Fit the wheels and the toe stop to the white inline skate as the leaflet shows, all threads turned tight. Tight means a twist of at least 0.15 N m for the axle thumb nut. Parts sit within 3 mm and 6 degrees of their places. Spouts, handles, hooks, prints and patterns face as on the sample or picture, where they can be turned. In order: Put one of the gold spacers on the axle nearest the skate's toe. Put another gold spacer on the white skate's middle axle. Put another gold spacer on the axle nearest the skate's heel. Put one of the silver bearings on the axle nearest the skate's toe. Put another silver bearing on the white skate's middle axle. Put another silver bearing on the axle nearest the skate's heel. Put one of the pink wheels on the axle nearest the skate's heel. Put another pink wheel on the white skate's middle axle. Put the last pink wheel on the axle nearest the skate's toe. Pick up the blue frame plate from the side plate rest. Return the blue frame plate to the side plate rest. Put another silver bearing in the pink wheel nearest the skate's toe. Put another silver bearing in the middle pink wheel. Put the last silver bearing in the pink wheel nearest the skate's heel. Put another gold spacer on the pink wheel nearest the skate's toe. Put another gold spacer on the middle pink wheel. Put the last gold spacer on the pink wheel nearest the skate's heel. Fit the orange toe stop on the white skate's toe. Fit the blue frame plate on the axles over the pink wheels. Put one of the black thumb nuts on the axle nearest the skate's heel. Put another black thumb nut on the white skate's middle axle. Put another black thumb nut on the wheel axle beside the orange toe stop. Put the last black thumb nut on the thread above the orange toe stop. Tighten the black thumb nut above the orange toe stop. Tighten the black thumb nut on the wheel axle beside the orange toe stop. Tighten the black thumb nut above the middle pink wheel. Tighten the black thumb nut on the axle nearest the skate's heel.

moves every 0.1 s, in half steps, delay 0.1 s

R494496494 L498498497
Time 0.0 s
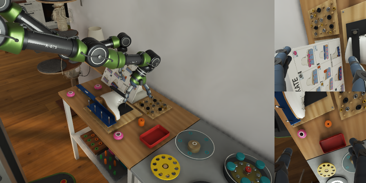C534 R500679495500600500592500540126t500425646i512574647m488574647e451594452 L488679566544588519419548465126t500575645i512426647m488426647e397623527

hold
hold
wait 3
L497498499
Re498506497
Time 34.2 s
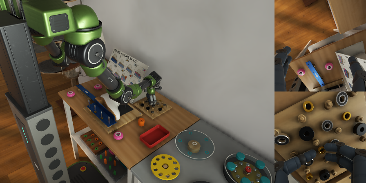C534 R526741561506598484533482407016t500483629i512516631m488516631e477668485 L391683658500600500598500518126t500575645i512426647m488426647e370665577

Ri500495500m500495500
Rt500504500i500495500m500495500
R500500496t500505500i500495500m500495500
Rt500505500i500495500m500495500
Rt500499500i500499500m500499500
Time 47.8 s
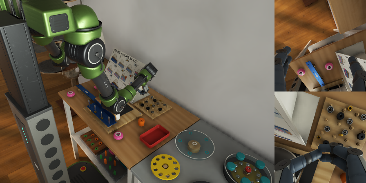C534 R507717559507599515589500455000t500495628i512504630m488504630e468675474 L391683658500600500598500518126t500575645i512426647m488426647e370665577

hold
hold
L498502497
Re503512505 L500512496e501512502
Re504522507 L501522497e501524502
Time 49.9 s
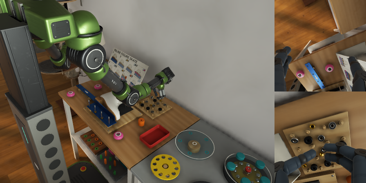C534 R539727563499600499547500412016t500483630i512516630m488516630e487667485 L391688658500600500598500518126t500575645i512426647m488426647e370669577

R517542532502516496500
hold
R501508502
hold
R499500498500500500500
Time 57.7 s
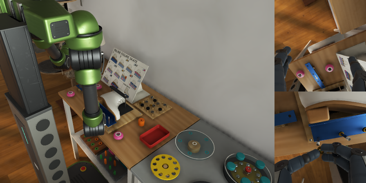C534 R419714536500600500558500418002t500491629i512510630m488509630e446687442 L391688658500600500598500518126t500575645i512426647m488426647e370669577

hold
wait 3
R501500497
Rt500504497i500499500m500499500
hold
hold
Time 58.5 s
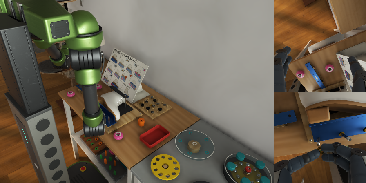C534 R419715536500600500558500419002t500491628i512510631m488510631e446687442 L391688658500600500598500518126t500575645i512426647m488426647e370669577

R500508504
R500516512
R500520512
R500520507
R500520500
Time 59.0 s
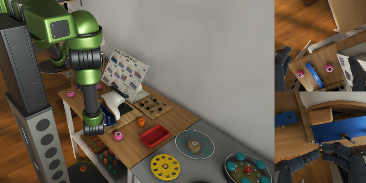C534 R419717538500600500558500419002t500491628i512511631m488510631e446687443 L391688658500600500598500518126t500575645i512426647m488426647e370669577

R501524497t500502499i500497499m500497499
R501532497
R501542497
R501548497
R500554496
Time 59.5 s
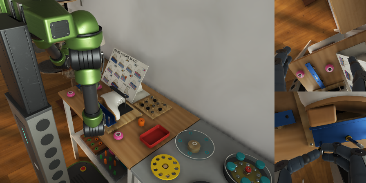C534 R419723539500600500558500418002t500491628i512510631m488510631e446687442 L391688658500600500598500518126t500575645i512426647m488426647e370669577

R501552497
R501548494
R501534494
hold
hold
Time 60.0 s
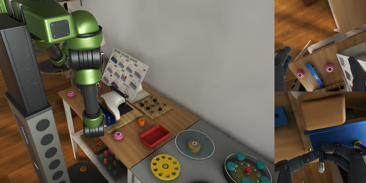C534 R419732539500600500558500418002t500491628i512510631m488510631e447687440 L391688658500600500598500518126t500575645i512426647m488426647e370669577

hold
hold
Rt500501500i500498499
R501498497i500499500m500499500
R501484497t500499500i500501500m500501500
R501464497t500498500i500503500m500503500
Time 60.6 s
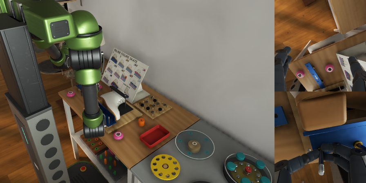C534 R419732539500600500558500419003t500490628i512510631m488510631e447687440 L391688658500600500598500518126t500575645i512426647m488426647e370669577

R501438497t500497500i500504500m500504500
R500418496t500496500i500505500m500505500
R501404497t500493501i500506500m500506500
R501396497
R508378497499498498500
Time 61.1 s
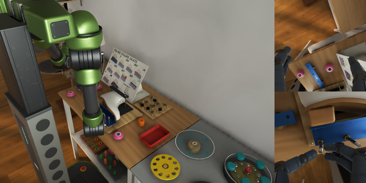C534 R419716538500600501558501419017t500483629i512517631m488517631e446687443 L391688658500600500598500518126t500575645i512426647m488426647e370669577

R522362498m500501499
R556362498499494498500
R592380496498492501500
R627418496498486501500
R652456497500484500500
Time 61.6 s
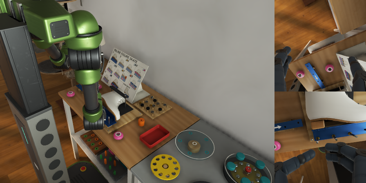C534 R428694539500600500561500420019t500481629i512518631m488518630e445687452 L391688658500600500598500518126t500575645i512426647m488426647e370669577

R666486497501480497500
R670504500502476496500
R671514501508472495500
R669522505514468491500
R667530506519464488500
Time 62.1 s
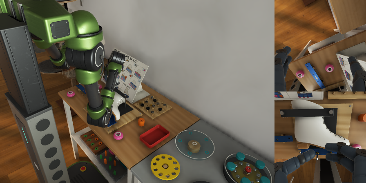C534 R464692539501600504574502432019t500481629i512518631m488518630e452686459 L391688658500600500598500518126t500575645i512426647m488426647e370669577

R665536507521458484500
R663542511524454478500
R661550515524452471500
R658556519524448463500
R655564521521444458500
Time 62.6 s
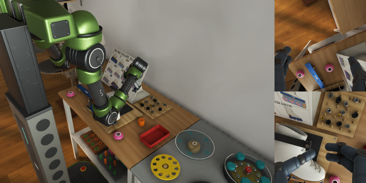C534 R497701543512597521591498458019t500481629i512518631m488518630e460685462 L391688658500600500598500518126t500575645i512426647m488426647e370669577

R651568523515438453500
R646574526505430447500
R642572527493418443500
R633568528483406442500
R617558525473398446500
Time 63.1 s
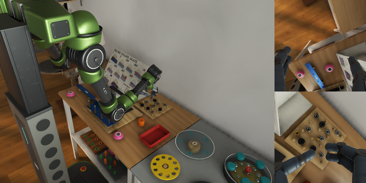C534 R525714548529590534595470499020t500481629i512518631m488518630e467682467 L391688658500600500598500518126t500575645i512426647m488426647e370669577

R599548523468392449500
R580538518463388457500
R563530515462386465500
R549522514452386473500
R539514513444386478500
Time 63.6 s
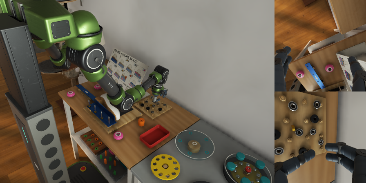C534 R544723553527589537550454574020t500481629i512518631m488518630e480673481 L391688658500600500598500518126t500575645i512426647m488426647e370669577

R531508511440384483500
R524504511440382491500
R517502508444380497500
R511500507449380501500
R508498505457378503500
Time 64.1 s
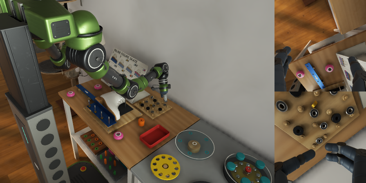C534 R549725555513597518481485597020t500481629i512518631m488518630e485664493 L391688658500600500598500518126t500575645i512426647m488426647e370669577

R507498503464378503500
R506498501473376505500
R506498501480376506500
R506498501487376506500
R507498503492376503500
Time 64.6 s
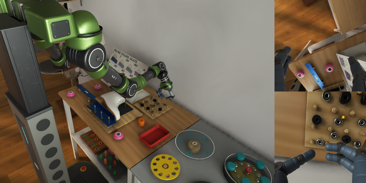C534 R550725556501600502414500551020t500481629i512518631m488518630e483663495 L391688658500600500598500518126t500575645i512426647m488426647e370669577

R507500500497376502500
R507502500500376500500
R507514500502378499500
R508530502503386498500
R507546500503412498500
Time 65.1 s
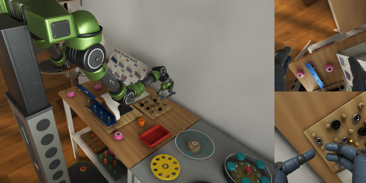C534 R551727557499600499408498461020t500481629i512518631m488518630e480671484 L391688658500600500598500518126t500575645i512426647m488426647e370669577

R504552500502442499500
R503540498502470499500
hold
hold
R498502497
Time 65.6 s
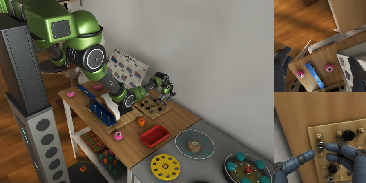C534 R552734558499600500421499439020t500481629i512518631m488518630e480672482 L391688658500600500598500518126t500575645i512426647m488426647e370669577

hold
hold
hold
R501514497
R499526498
R499534498
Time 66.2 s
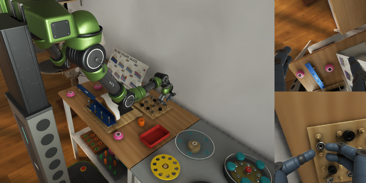C534 R552735558500600500421500439020t500481629i512518631m488518630e480672482 L391688658500600500598500518126t500575645i512426647m488426647e370669577

R498530497
hold
R501508497
hold
R501500497
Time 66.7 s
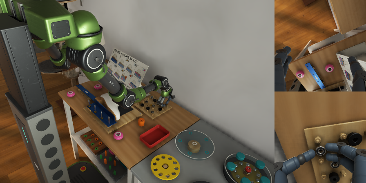C534 R552741557499600500421499439020t500481629i512518631m488518630e481672483 L391688658500600500598500518126t500575645i512426647m488426647e370669577

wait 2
Rt500504500i500495499m500495500
hold
Rt500505500i500495500m500495500
Rt500505500i500495500m500498500
Rt500501499i500499499m500499499
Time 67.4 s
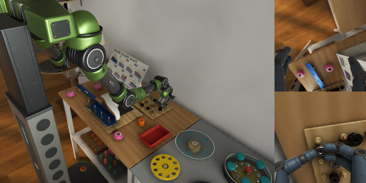C534 R552741557500600500421500439012t500485629i512514631m488514631e481672483 L391688658500600500598500518126t500575645i512426647m488426647e370669577

Rt500504497i500496498m500496498
Rt500507495i500494496m500493496
Rt500505497i500495497m500494497
Rt500505498
hold
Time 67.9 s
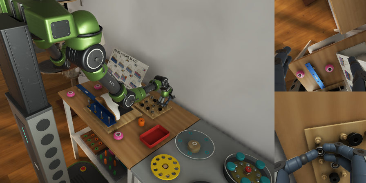C534 R552740558500600500421500439010t500487628i512513630m488513630e481672483 L391688658500600500598500518126t500575645i512426647m488426647e370669577

Rt500506497i500495497
Ri500494497m500494497
Rt500507496m500493497
Rt500508496
Rt500508495
Rt500509495i500493496m500492496
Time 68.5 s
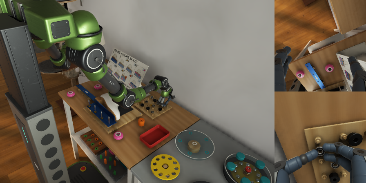C534 R552740558500600500421500439009t500487628i512513630m488513631e481672483 L391688658500600500598500518126t500575645i512426647m488426647e370669577

R499498498
R499488498
R501474497499502498500
R505446492499510498500
R511426484500522500500
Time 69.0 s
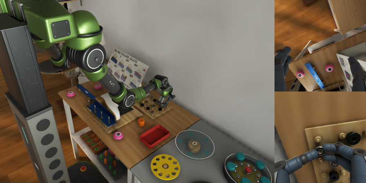C534 R552738557500600500420500439009t500487628i512513630m488513631e481672482 L391688658500600500598500518126t500575645i512426647m488426647e370669577

R529422463500552500500
R547432440500584500500
R561454424500608500500
R568474417500620500500
R570488416501624497500
